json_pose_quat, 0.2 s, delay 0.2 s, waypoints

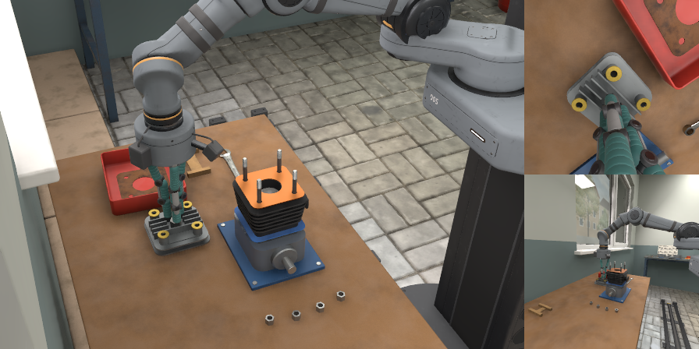R 656 -82 54, -1 0 -100, 0 -100 0, 10. Base. Camera 863 844 852, -30 -74 -61, -92 38 0
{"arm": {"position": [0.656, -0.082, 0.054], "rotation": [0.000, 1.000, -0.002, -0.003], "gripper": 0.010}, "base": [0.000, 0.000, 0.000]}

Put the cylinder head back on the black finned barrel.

{"arm": {"position": [0.656, -0.082, 0.063], "rotation": [0.001, 1.000, 0.002, -0.003], "gripper": 0.000}}
